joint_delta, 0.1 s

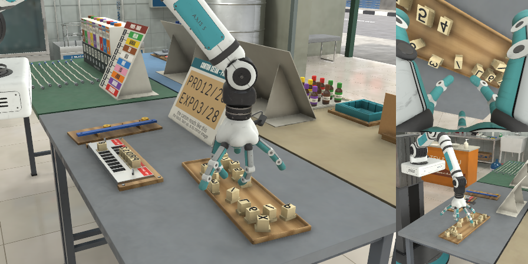R joints 20 51 90 1 40 96, 609 -199 82, -1 1 -100, -46 -89 -1, 158, tips 0 -119 127, 112 -36 129, 15 21 147, -69 95 130, -25 -8 147. Torso joints 766. Base. Camera 197 -1053 530, 33 88 -34, 94 -34 0

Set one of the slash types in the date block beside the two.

R533554394497548569500t500500500i500500500m500500500r500500501l500500500 B500500500
